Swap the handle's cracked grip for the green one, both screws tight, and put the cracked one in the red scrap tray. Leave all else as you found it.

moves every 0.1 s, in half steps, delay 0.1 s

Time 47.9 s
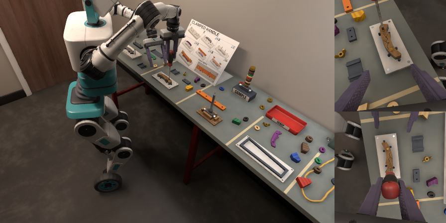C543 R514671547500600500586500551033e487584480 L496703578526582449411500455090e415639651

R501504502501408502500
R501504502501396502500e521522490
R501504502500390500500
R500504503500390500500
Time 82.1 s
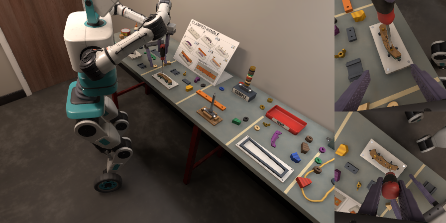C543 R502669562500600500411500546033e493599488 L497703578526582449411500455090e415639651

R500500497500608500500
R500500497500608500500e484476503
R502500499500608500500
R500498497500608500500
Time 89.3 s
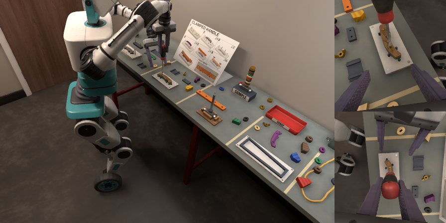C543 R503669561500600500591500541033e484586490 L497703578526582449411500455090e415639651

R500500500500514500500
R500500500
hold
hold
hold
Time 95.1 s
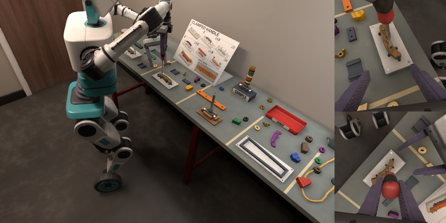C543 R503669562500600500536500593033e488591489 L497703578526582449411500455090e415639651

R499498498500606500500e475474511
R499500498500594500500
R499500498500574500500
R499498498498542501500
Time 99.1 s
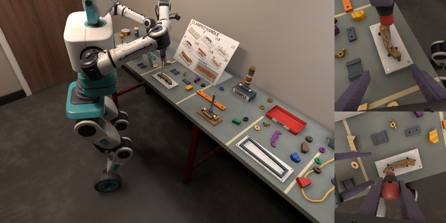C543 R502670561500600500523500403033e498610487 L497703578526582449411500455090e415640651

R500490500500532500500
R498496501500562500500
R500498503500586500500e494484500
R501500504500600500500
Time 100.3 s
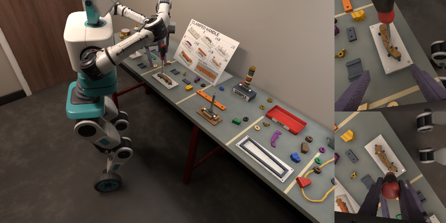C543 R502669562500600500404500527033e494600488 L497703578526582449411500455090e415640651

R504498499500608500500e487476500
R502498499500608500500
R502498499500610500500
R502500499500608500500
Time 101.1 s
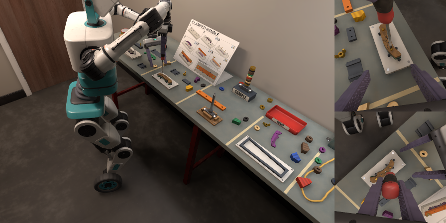C543 R503669562500600500526500597033e489592488 L497703578526582449411500455090e415639651

R500498497500608500500e477474507
R497498497500606500500
R497498500500594500500
R499500498500576500500
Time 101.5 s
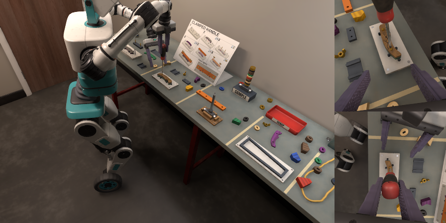C543 R503669561500600500588500548033e484587490 L496703578526582449411500455090e415640651

R500500497500544500500
hold
hold
hold
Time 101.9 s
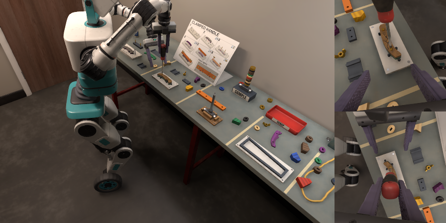C543 R503669561500600500597500523033e482585490 L497703578526582449411500455090e415639651

R500504500
R500508500
R500508500
R500508500500494500500
R501506502500466500500
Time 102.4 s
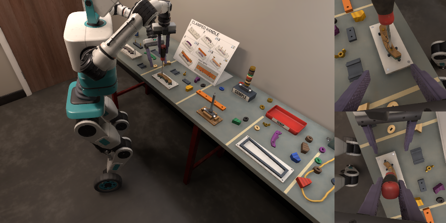C543 R503670561500600500597500523033e482585490 L497703578526582449411500455090e415639651

R501504502500432500500
R501504502500408500500
R503504503500394500500
R503504503500390500500
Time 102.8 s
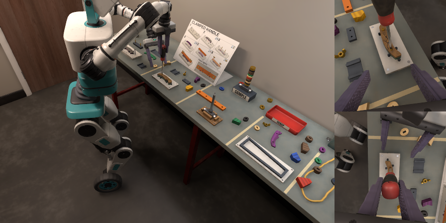C543 R503670561500600500571500570033e487590489 L496703578526582449411500455090e415639651

R501504502500390500500
R501504502501390502500
R501504502501390502500
R500504503500390500500e513518497
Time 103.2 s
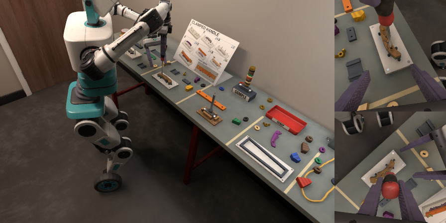C543 R503670562500600500496500600033e491595488 L496703578526582449411500455090e415639651

R498504504500390500500
R497504503500390500500
R498504501501390502500
R498504501501390502500
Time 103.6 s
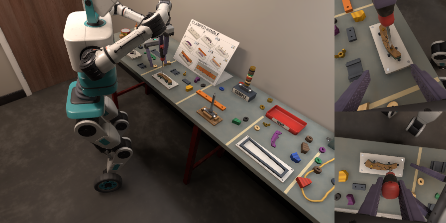C543 R503670562500600499430501572033e492598488 L496703578526582449411500455090e415639651

R497504500501390502500
R497504500501390502500
R497504500501390502500
R497504500500390500500e506514498
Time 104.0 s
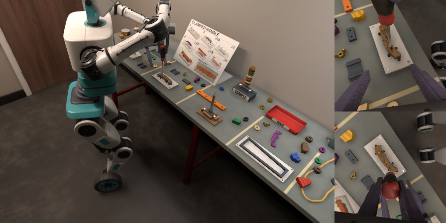C543 R502670562500600500401500487033e496603487 L496703578526582449411500455090e415639651

R497504500500390500500
R497504500500390500500
R497504497501390502500
R500504497501390502500
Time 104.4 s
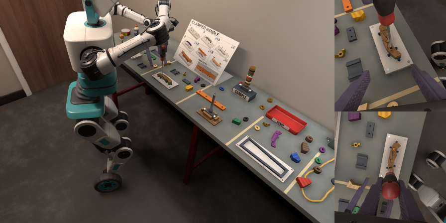C543 R502670562501600500443500418033e497607487 L496703578526582449411500455090e415639651

R500504497500392500500
R500504497500400500500
R500504497500416500500
R500502500
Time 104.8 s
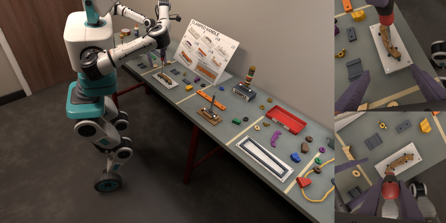C543 R502670561500600500516500401033e498610486 L496703578526582449411500455090e415639651

R500500500498500501500
R500494500
R500490500500510500500
R498490501500532500500
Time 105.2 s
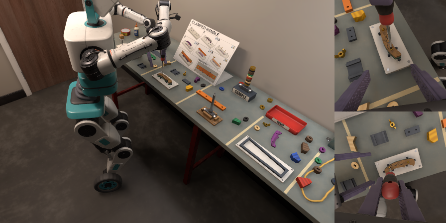C543 R502669561500600500522500402033e498609487 L497703578526582449411500455090e415639651

R498496501500560500500e494484500
R500498503500584500500
R500498503500600500500
R500500503500608500500
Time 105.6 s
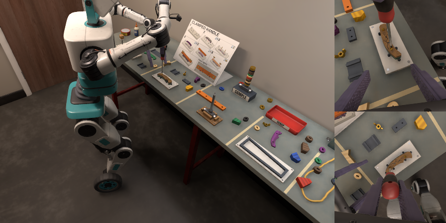C543 R501669562500600500481500402033e497607487 L497703578526582449411500455090e415639651

R500500503500608500500
R503500503500608500500
R504500502502608499500
R504500502502608499500e492478499
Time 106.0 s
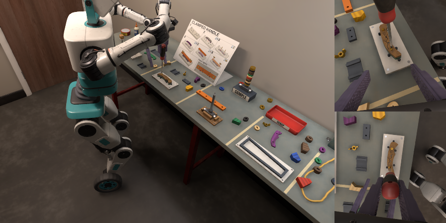C543 R502669562500600500410500457033e495603488 L497703578526582449411500455090e415639651

R503498500500608500500
R501498502500608500500
R503500500500608500500
R503500497500610500500
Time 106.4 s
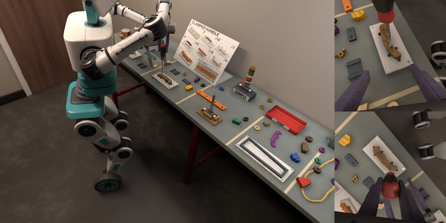C543 R502669563500600500404500527033e494600488 L497703578526582449411500455090e415639651

R503498497500610500500
R502498499500608500500
R502500499500608500500e484474503
R500500497499608498500
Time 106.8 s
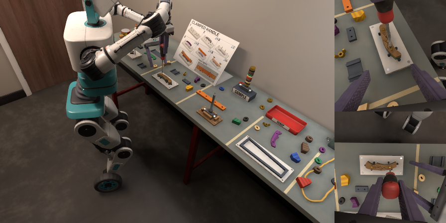C543 R503669562500600500455500590033e492596488 L497703578526582449411500455090e415639651

R500500497499608498500
R500500497500608500500
R499498496500608500500
R499498496500608500500
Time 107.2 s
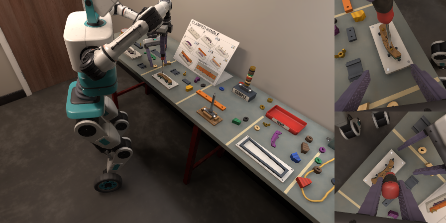C543 R503669562500600500545500589033e487589489 L497703578526582449411500455090e415639651

R497500497500606500500
R497500500500594500500
R497500500500574500500
R500498500500542500500
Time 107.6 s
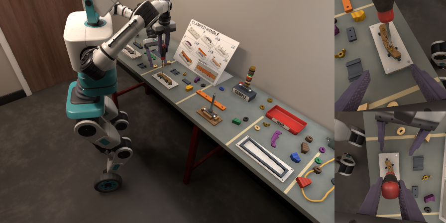C543 R503669561500600500591500541033e484586490 L497703578526582449411500455090e415639651

R502498499500514500500
hold
hold
R500504500
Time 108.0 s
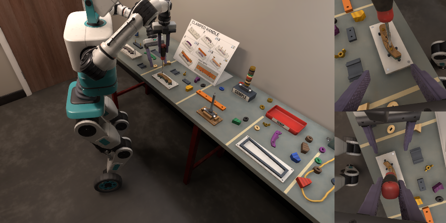C543 R503669561500600500597500523033e483585490 L497703578526582449411500455090e415639651

R500508500
R500510500
R498508501500496500500
R500506500500472500500
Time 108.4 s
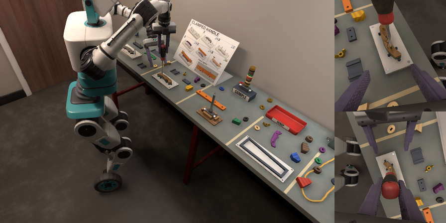C543 R503670561500600500597500523033e483586490 L496703578526582449411500455090e415639651

R501504502500440500500
R503504500500414500500
R503504500500398500500e518520493
R503504503500392500500
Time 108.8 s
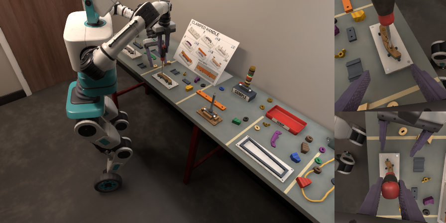C543 R503670561500600500574500567033e486589489 L496703578526582449411500455090e415639651

R503504503500390500500
R501504502500390500500
R501504502501390502500
R500504503500390500500
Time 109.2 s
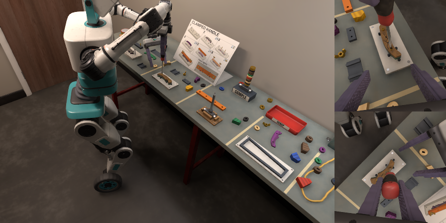C543 R503670562500600500501500600033e490595488 L496703578526582449411500455090e415640651

R498504504500390500500
R498504501500390500500
R498504501501390502500e512516495
R498504501501390502500
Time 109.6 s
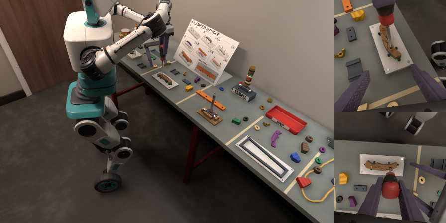C543 R503670562500600500427501568033e493599488 L496703578526582449411500455090e415639651

R496504501500390500500
R497504500500390500500
R497504500501390502500
R499504498500390503500
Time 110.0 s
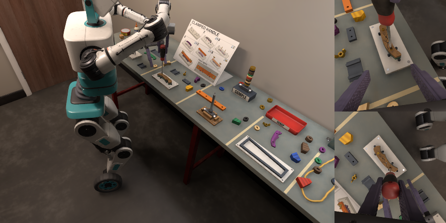C543 R502670562501600500400501502033e495602488 L496703578526582449411500455090e415639651

R497504500500390500500
R497504497500390500500
R497504497500390500500
R500504497498390501500
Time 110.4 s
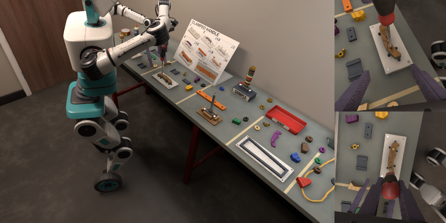C543 R502670562501600500439500421033e497607487 L496703578526582449411500455090e415639651

R500504497498392501500e504512499
R500504497500406500500
R500504497500426500500
R500502500500466500500
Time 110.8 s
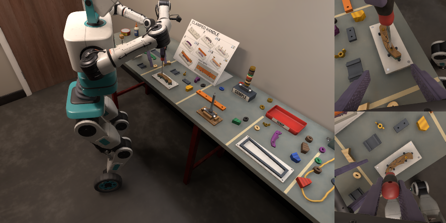C543 R502670561500600500508500400033e498609486 L496703578526582449411500455090e415639651

R500502500498502501500
R500500500500510500500
hold
hold
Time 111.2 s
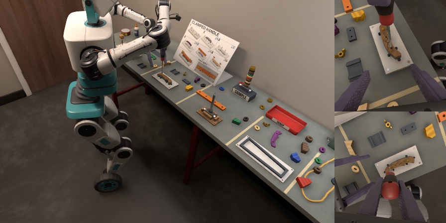C543 R502670562500600500513500401033e498609487 L497703578526582449411500455090e415639651

R500498500
R500496500
R500494500
R500492500
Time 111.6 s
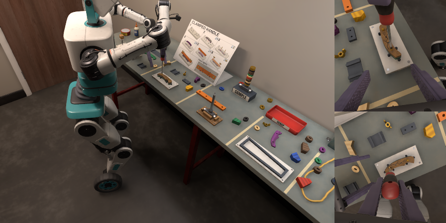C543 R502670561500600500512500401033e498608486 L497703578526582449411500455090e415639651

R500492500
R500494500
hold
hold
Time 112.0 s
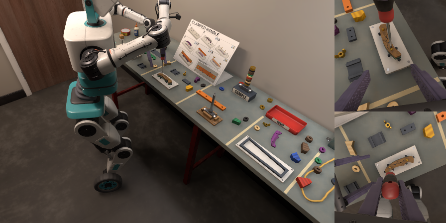C543 R502668561500600500512500401033e498608486 L497703578526582449411500455090e415639651

hold
R500494500 L500500500500500500460
R500488500 L500500500503500500460
R499480493 L502498493505502503460
R497476479498502501500 L504498486511502506500
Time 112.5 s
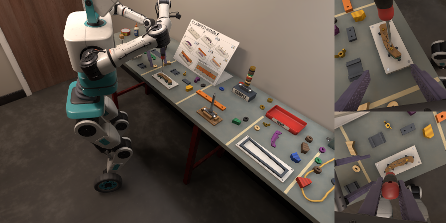C543 R502667561500600500512500401033e498607487 L497703578526582449411500455090e415639651

R498476454498504501500 L508496475522502510500
R498480433500506500500 L511492464533502514460e599486471
R497486413500508500500 L515486456543502519474e633474446
R495492399500510503500 L516484454548502522500e645464426
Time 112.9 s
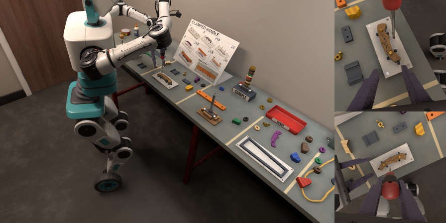C543 R501662550501600500509500400033e501604472 L499702572516593466410500457050e437637645

R494496395500510503500 L516490457544500520500
R492498393498510501500e501496397 L511498464537500516500
R494496395497510500500 L508510475526502512500
R494496395498510501500 L504518486514502507500
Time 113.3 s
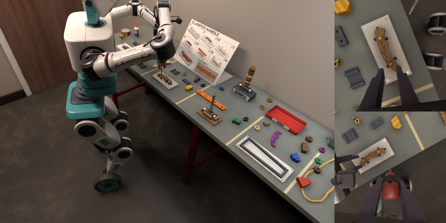C543 R500661527501600501501501400033e502604449 L502700563502600496410500457026e461631628

R494496395498510501500 L502520493505500503500
R492496393497510503500 L500516497
R494496392497510503500e465512404 L500508500
R495496393498510501500e456514403
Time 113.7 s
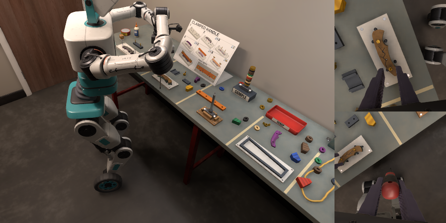C543 R499660503500600501493501400033e496607426 L502704562499600500410500457026e463632625

R495496393498510501500e450520405
R495496393498510501500e444524411
R494496392497510500500e438528416
R494496395497510500500e435530424
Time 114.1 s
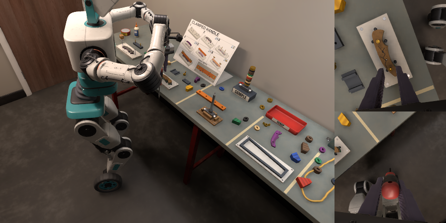C543 R498659480500600501485501401033e484612405 L502704562500600500410500457026e462632625

R494496407498510501500e438528437 L500500500
R496496422498508501500e445522452
R499496443
R500498466497502500500
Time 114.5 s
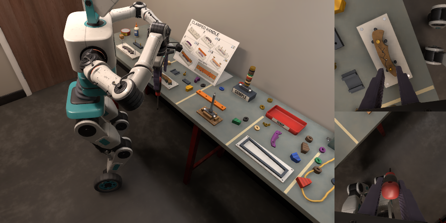C543 R497659462500600501479501402033e474617395 L502704562500600500409500457026e462632625

R501500486
hold
hold
L500506500
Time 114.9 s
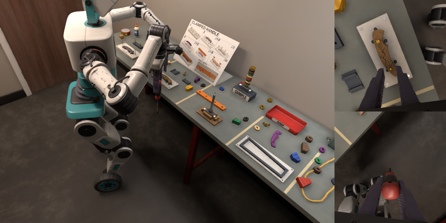C543 R498659458500600500478500402033e471618393 L502704562500600500410500457026e462632625

R500498500 L500512500
L499520498
L497522500
L498518501
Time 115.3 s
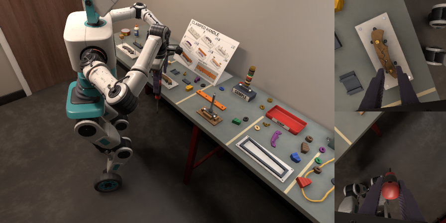C543 R498659458500600500478500402033e471618393 L502707562500600500410500457026e463633625

L500512500
L500506500
L500502500
hold
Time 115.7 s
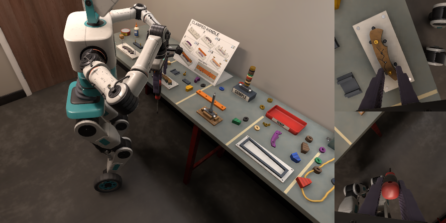C543 R498659458500600500478500402033e471618393 L502709562500600500410500457026e462635625

hold
L500500500500500500494
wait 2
L500500500500500500494
hold
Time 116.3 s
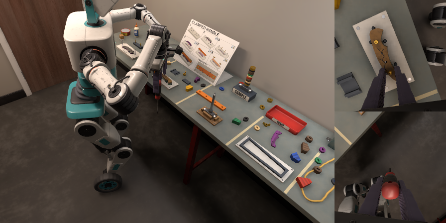C543 R498659458500600500478500402033e471618393 L502709562500600500410500457014e462635625

L500500500500500500495
hold
L500500500500500500497
hold
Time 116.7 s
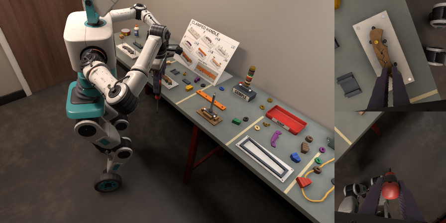C543 R498659458500600500478500402033e471618393 L502709562500600500410500457008e462635625

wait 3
L500498500
L500496500
L500492500
L500486500
L498480504
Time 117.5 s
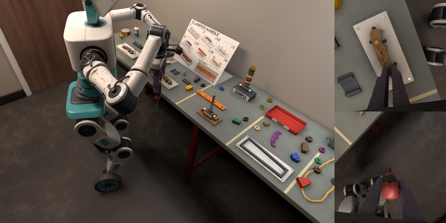C543 R498659458500600500478500402033e471618393 L502708562500600500409500457008e462634625

L496474511
L495472528
L489474546
L485480568
